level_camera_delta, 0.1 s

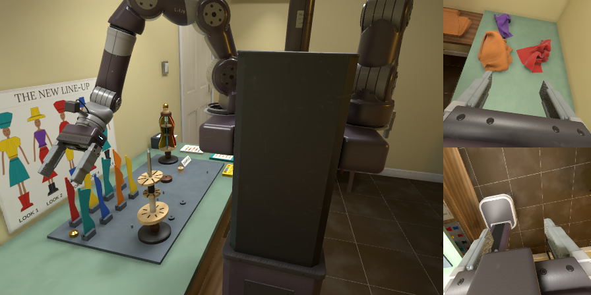R 532 271 906, 0 100 0, 96 0 -26, 94. L -360 281 552, -24 64 -73, -95 0 32, 85. Base. Camera 621, 1 35 94, 100 -2 0

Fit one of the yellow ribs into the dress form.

R500500500500500500500 L499494524505517498500 B500500500
